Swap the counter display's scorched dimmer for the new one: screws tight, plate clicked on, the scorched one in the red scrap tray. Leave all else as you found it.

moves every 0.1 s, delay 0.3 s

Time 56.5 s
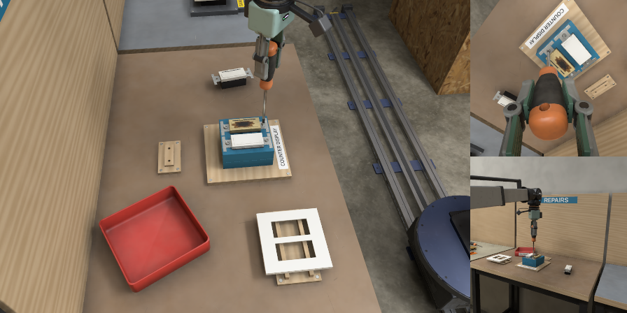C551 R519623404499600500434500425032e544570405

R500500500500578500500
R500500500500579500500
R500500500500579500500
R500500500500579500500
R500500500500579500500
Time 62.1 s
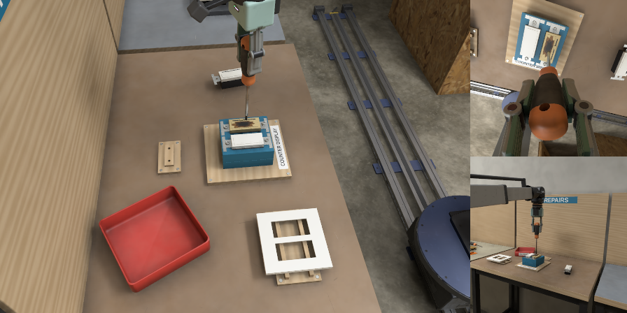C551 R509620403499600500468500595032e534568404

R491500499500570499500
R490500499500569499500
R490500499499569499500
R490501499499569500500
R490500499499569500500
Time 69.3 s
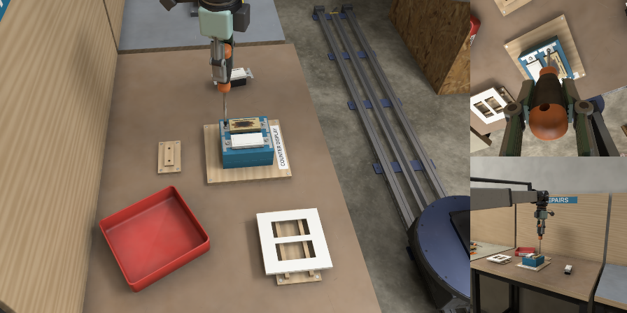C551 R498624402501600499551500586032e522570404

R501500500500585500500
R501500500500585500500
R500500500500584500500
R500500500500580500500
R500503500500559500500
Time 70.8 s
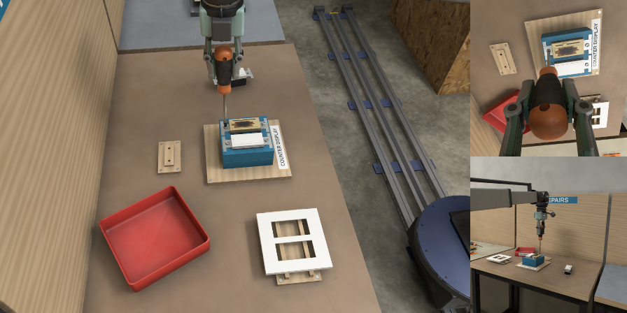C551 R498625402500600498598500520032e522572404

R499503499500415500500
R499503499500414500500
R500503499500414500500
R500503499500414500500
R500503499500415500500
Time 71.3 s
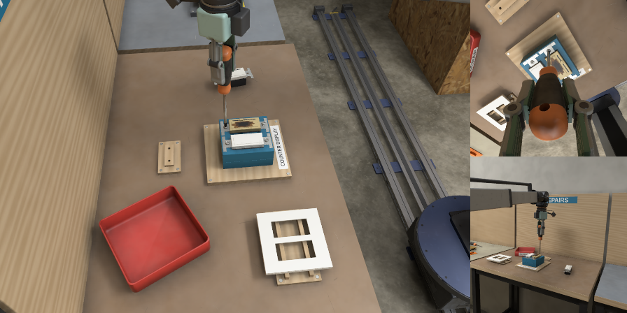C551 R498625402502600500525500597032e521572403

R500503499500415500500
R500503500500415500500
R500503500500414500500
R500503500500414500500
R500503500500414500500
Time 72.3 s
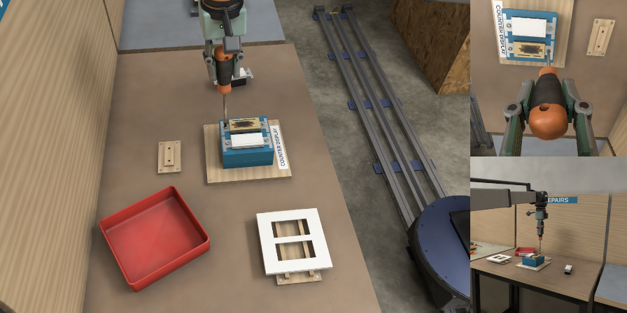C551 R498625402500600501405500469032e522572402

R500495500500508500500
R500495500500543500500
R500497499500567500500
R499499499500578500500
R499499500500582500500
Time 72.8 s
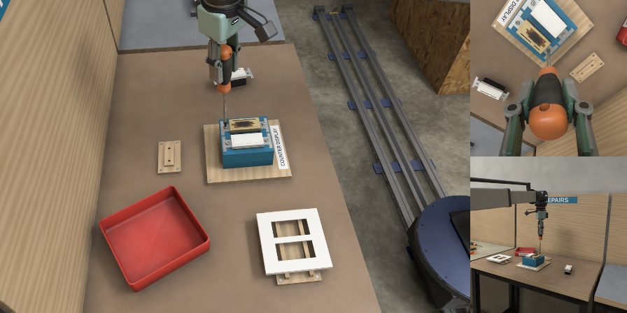C551 R498624402499600501433500426032e523571403

R500499500500584500500
R500500501500584500500
R500500500500584500500
R500500500500584500500
R500500500500584500500
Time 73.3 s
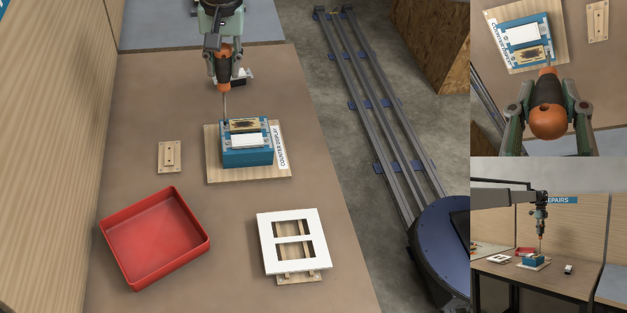C551 R498624401500600501402500520032e522570402

R500500501500584500500
R500500501500584500500
R500500501500584500500
R500500500500584500500
R500499500499584500500
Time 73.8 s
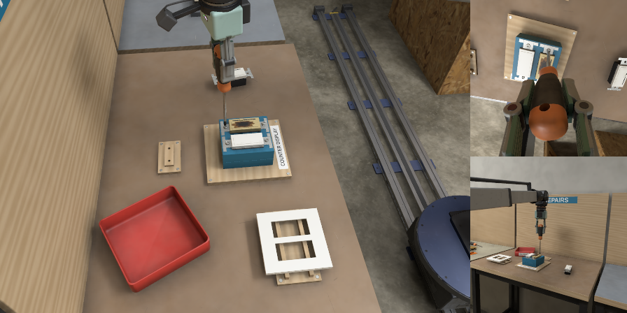C551 R498624402501600500486500599032e522570403

R500499500499585500500
R500499501500585500500
R501500501500585500500
R501500500500584500500
R501500500500584500500
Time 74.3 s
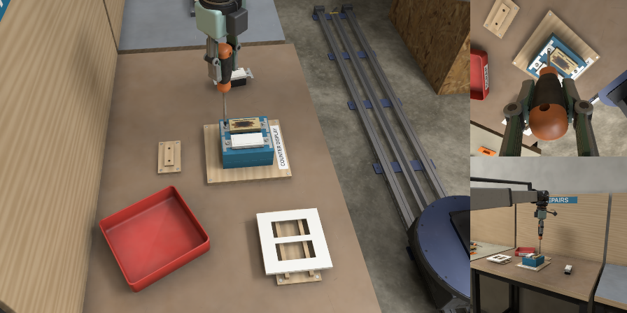C551 R498624402501600498583500555032e522570404

R501500500500584500500
R500500500500580500500
R500500500500559500500
R500499499500535500500
hold
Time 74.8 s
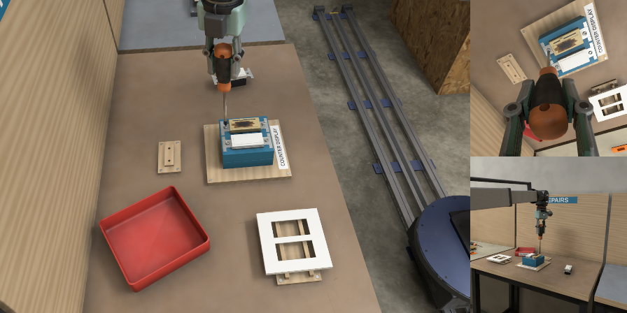C551 R498624402499600499591500459032e523570404

hold
R500500500
hold
hold
R500504500
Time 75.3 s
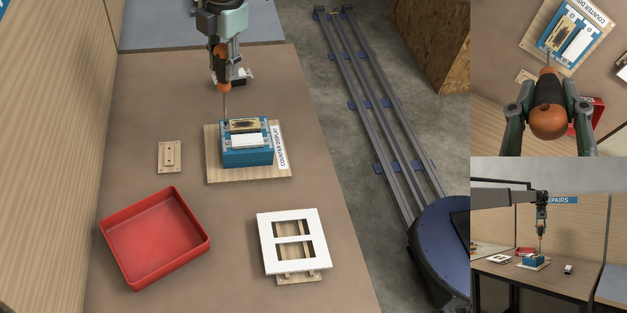C551 R498624402499600499567500426032e523570404

R500507500500496500500
R500507500500475500500
R500504500500451500500
R500503500500431500500
R499503500500421500500
R499503500500417500500
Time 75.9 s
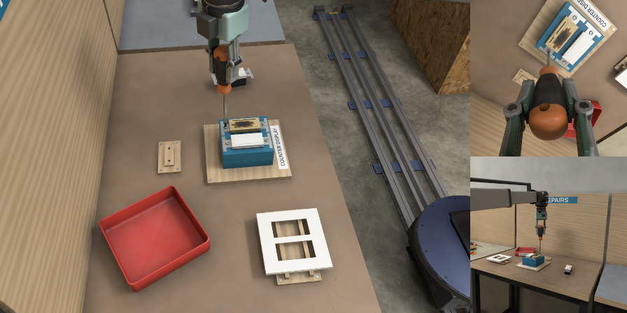C551 R498625402499600499580500440032e523572404

R499503500500416500500
R499503500500416500500
R499503500500416500500
R499503500500415500500
R499503500500415500500
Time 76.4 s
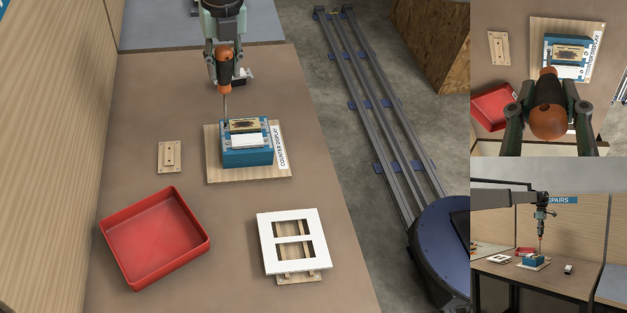C551 R498625402500600499591500541032e522572404

R499503500500415500500
R499503499500415500500
R499503499500415500500
R500503499500415500500
R500503499500415500500
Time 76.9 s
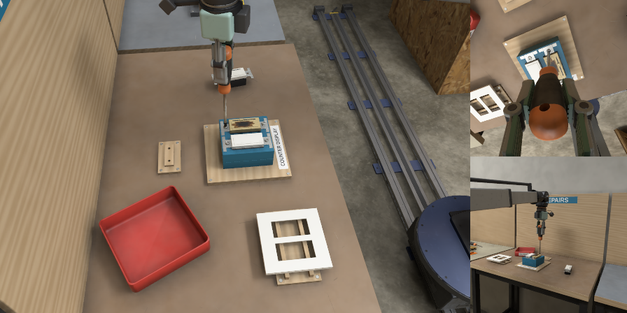C551 R498625402502600500513500599032e521571404

R500503499500415500500
R500503499500415500500
R500503500500415500500
R500503500500415500500
R500503500500415500500
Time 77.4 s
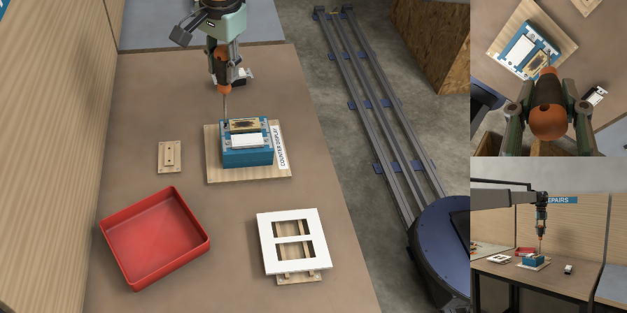C551 R498625402501600502411500545032e522571402

R500503500500415500500
R500502500500419500500
R500499500500440500500
R500496500500469500500
R500495500500509500500
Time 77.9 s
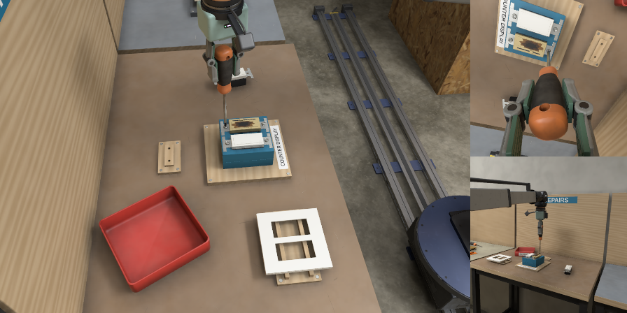C551 R498625401499600502420500440032e523571402

R500495500500544500500
R500497500500567500500
R499499500500578500500
R499499500500582500500
R500499500500583500500
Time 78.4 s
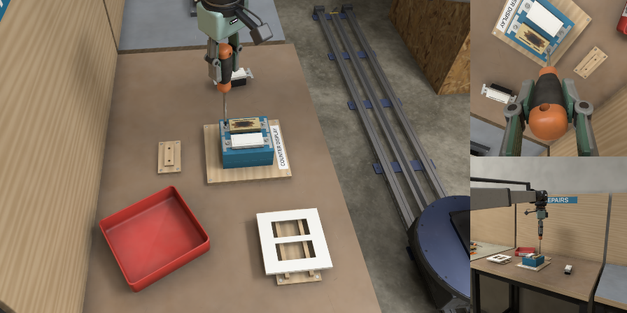C551 R498624402499600502421500438032e523570402

R500500500500584500500
R500500500500584500500
R500500500500584500500
R500500501500584500500
R500500501500584500500
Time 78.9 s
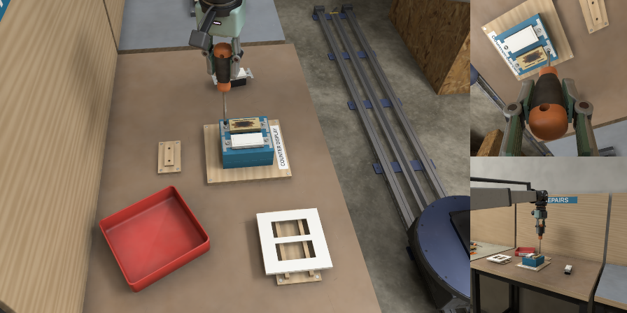C551 R498624401501600501414500551032e522570402

R500500501500584500500
R500500500500584500500
R500499500500584500500
R500499500500585500500
R500499500500585500500
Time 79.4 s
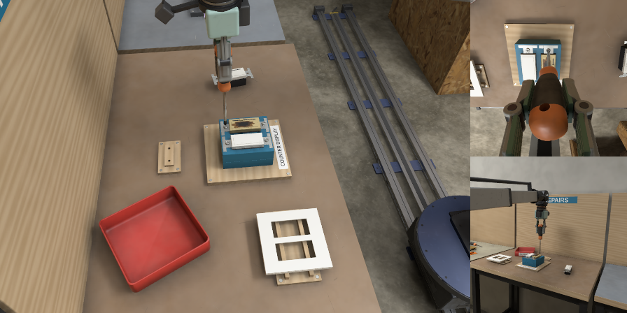C551 R498624402502600500508500600032e521570403

R500500500500584500500
R501500500500584500500
R501500501500584500500
R501500501500584500500
R501500500500584500500
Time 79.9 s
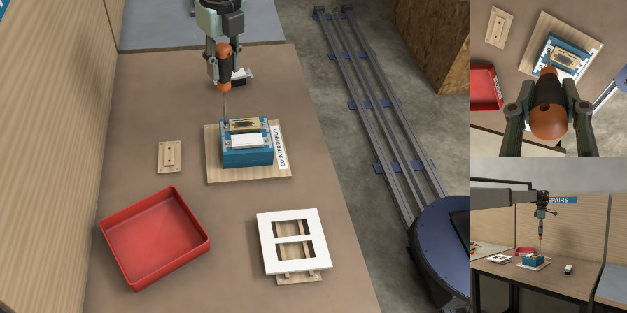C551 R498624402501600499593500536032e522570404

R500500500500580500500
R500504499500560500500
R500507500500531500500
R500507500500491500500
R500504500500456500500
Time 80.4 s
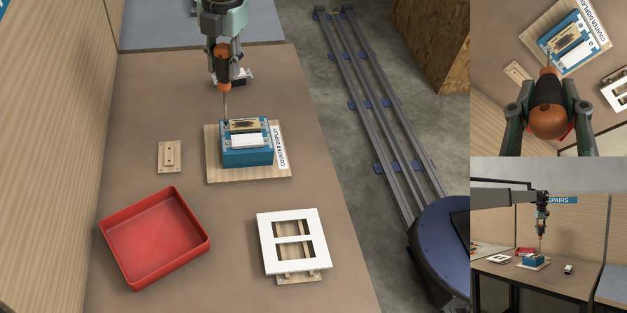C551 R498624402499600499581500441032e523570404

R500503500500433500500
R499503500500421500500
R499503500500417500500
R499503500500415500500
R499503500500415500500
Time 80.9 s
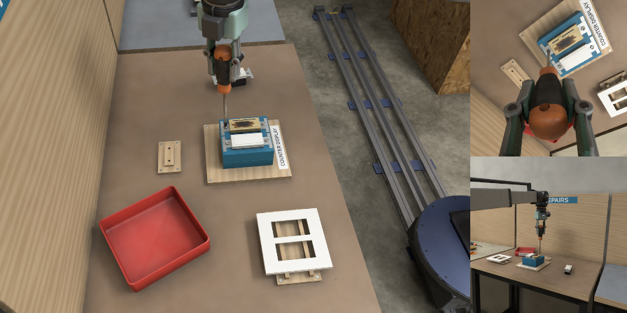C551 R498625402499600499594500465032e523571404

R499503500500414500500
R499503500500414500500
R499503500500414500500
R499503499500415500500
R499503499500415500500
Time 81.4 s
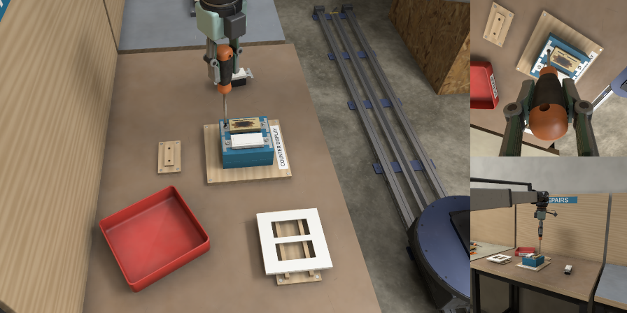C551 R498625402501600499572500569032e522571404

R499503499500415500500
R500503499500415500500
R500503499500414500500
R500503499500414500500
R500503499500414500500
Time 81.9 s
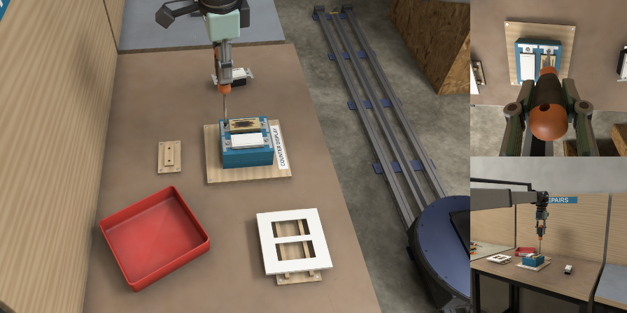C551 R498625402502600500469500595032e521571403

R500503500500415500500
R500503500500415500500
R500503500500415500500
R500503500500414500500
R500503500500418500500
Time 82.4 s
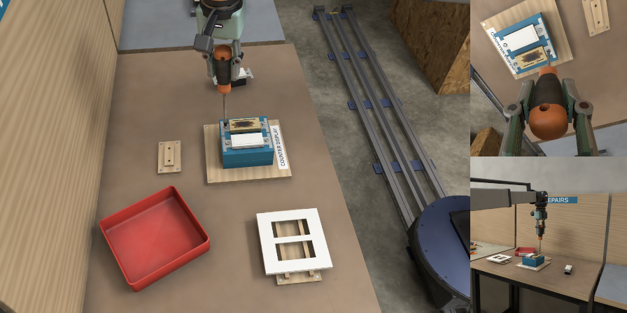C551 R498625402500600502400500503032e522571402

R500503500500439500500
hold
R500503500500484500500
hold
hold
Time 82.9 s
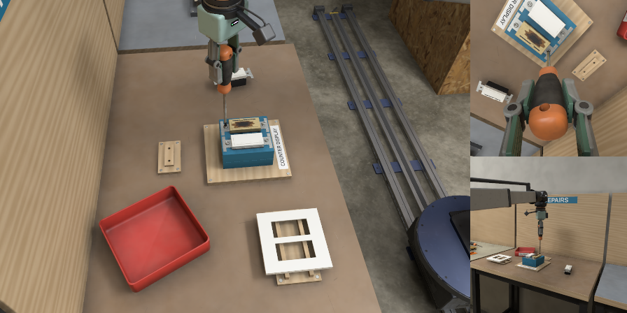C551 R498625402499600501436500423032e523571402

hold
R499499500
R499495500500503500500
R499495500500524500500
R500495500500549500500
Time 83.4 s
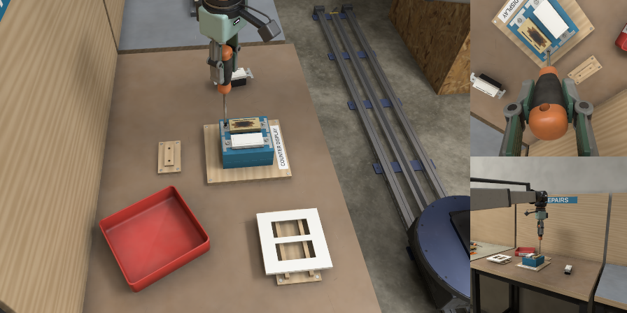C551 R498625402499600501442500418032e523571402

R500497500500569500500
R500499499500579500500
R500500500500582500500
R500500500500583500500
R500500500500584500500
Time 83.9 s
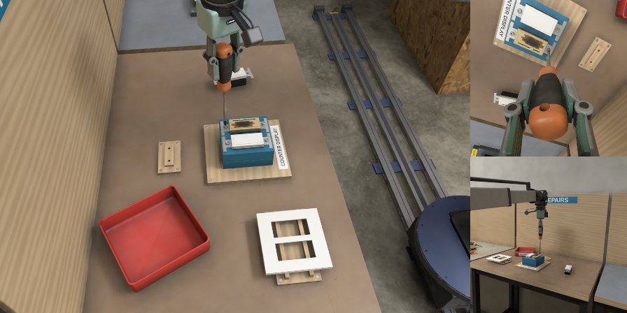C551 R498623402500600502406500465032e523570402

R499500500500584500500
R499499500500584500500
R499500501500584500500
R500500501500584500500
R500500501500584500500
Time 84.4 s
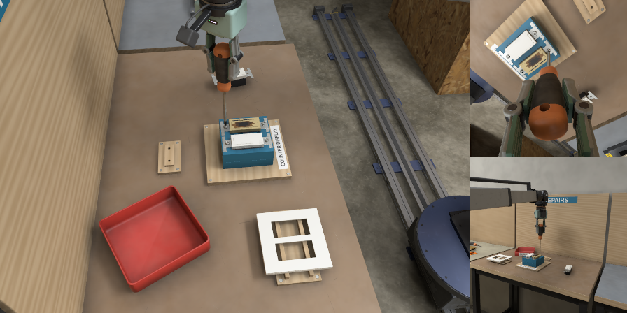C551 R498623401501600501427500569032e522570402

R500500500500584500500
R500499500500584500500
R501499500500585500500
R501499500500585500500
R501500501500585500500
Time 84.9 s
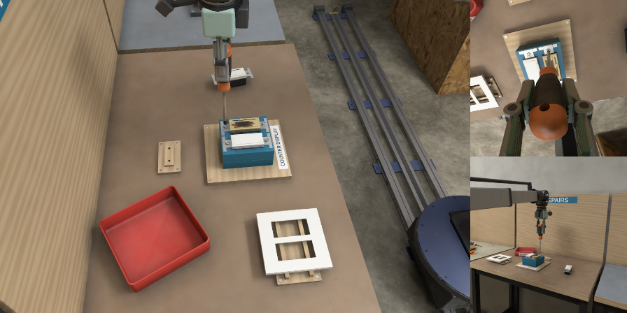C551 R498623402502600500519500598032e521570403

R500500501500584500500
R500500500500584500500
R501500500500584500500
R501500500500584500500
R501500500500580500500
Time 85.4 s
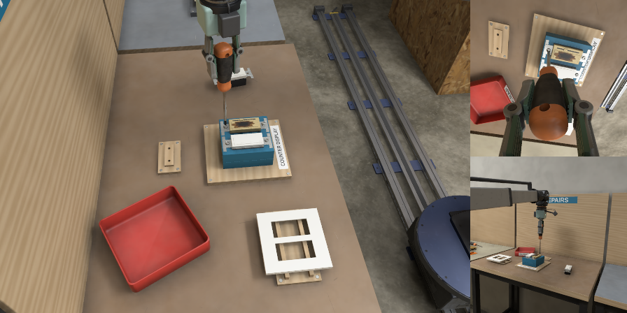C551 R498623402500600498599500514032e522570404

R500503500500559500500
R500507500500531500500
R500507500500490500500
R500505500500456500500
R500504500500433500500
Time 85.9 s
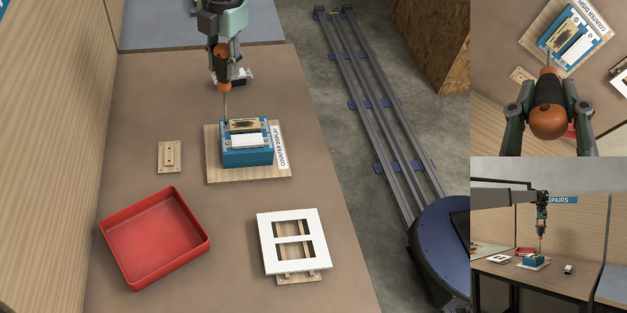C551 R498624402499600499571500429032e523571404

R499503500500422500500
R499503500500417500500
R499503500500415500500
R499503500500415500500
R499503500500415500500
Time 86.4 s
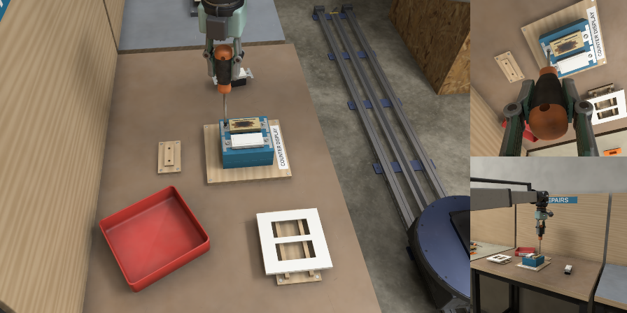C551 R498625402499600498599500487032e523571404

R499503500500415500500
R499503499500415500500
R499503499500415500500
R499503499500415500500
R499503499500414500500
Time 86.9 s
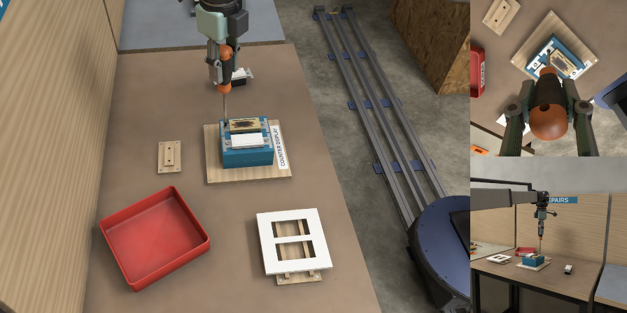C551 R498625402501600499546500589032e521571404

R500503499500414500500
R500503499500414500500
R500503499500415500500
R500503500500415500500
R500503500500415500500
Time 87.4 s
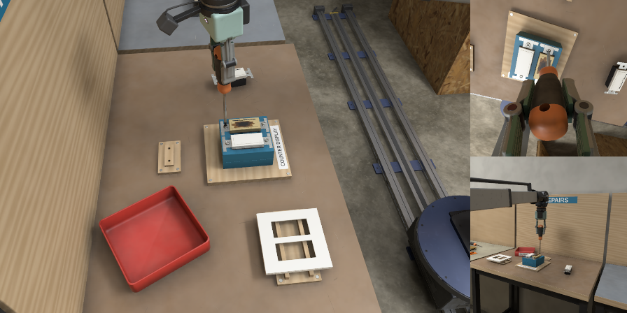C551 R498625402501600501439500580032e521571403

R500503500500415500500
R500503500500415500500
R500503500500415500500
R500503500500418500500
R500503500500439500500
